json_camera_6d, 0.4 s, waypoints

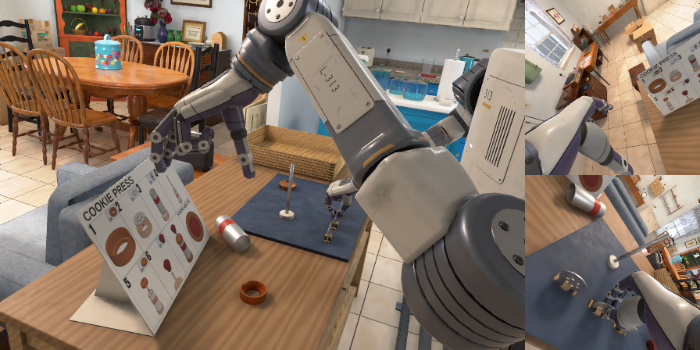R 238 121 1305, 2 81 59, -92 -21 32, 2, tips 15 38 124, 24 54 126, 6 56 125, -10 40 66, -22 39 59. L -77 -13 555, -8 92 38, 99 11 -5, 96, tips 15 12 123, 23 -106 124, 6 -106 125, -10 -40 67, -22 -39 60. Base. Camera 656, 8 -92 -38
{"right": {"position": [0.238, 0.121, 1.305], "rotation": [-0.386, 0.550, -0.741, -0.922, -0.215, 0.321], "gripper": 0.002, "thumb": [0.015, 0.038, 0.124], "index": [0.024, 0.054, 0.126], "middle": [0.006, 0.056, 0.125], "ring": [-0.010, 0.040, 0.066], "little": [-0.022, 0.039, 0.059]}, "left": {"position": [-0.077, -0.013, 0.555], "rotation": [0.090, -0.376, 0.922, 0.993, 0.109, -0.053], "gripper": 0.096, "thumb": [0.015, 0.012, 0.123], "index": [0.023, -0.106, 0.124], "middle": [0.006, -0.106, 0.125], "ring": [-0.010, -0.040, 0.067], "little": [-0.022, -0.039, 0.060]}, "base": [0.000, 0.000, 0.000]}

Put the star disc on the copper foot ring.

{"right": {"position": [0.239, 0.115, 1.302], "rotation": [-0.388, 0.549, -0.740, -0.921, -0.216, 0.323], "gripper": 0.000, "thumb": [0.016, 0.051, 0.120], "index": [0.022, 0.048, 0.123], "middle": [0.006, 0.050, 0.123], "ring": [-0.010, 0.040, 0.064], "little": [-0.021, 0.039, 0.058]}, "left": {"position": [-0.077, -0.013, 0.555], "rotation": [0.090, -0.376, 0.922, 0.993, 0.109, -0.053], "gripper": 0.096, "thumb": [0.015, 0.012, 0.123], "index": [0.023, -0.106, 0.124], "middle": [0.006, -0.106, 0.125], "ring": [-0.011, -0.040, 0.067], "little": [-0.021, -0.039, 0.059]}, "base": [0.000, 0.000, -0.001]}
